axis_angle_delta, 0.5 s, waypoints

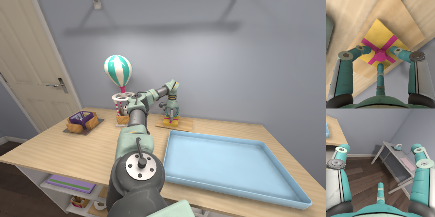R 344 -426 300, 94 31 -13, 31 -95 2, 142, tips 0 -82 147, 71 41 147, -71 41 147. L 347 715 60, 0 1 -100, -60 80 0, 52, tips 0 34 147, 29 -17 147, -29 -17 147. Base. Head 70 29. Camera 54 87 514, 30 82 -48, 94 -34 0

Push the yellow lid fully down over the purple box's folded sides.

right position: 0.0 -0.1 0.0; rotation: 0.61 -0.78 -0.11 0.1
left position: 0.0 -0.1 -0.5; rotation: -0.02 -0.90 0.44 0.1; gripper: 4.8; thumb: 0.0 -0.4 0.0; index: -0.3 0.2 0.0; middle: 0.3 0.2 0.0
base: -0.1 0.0 0.0
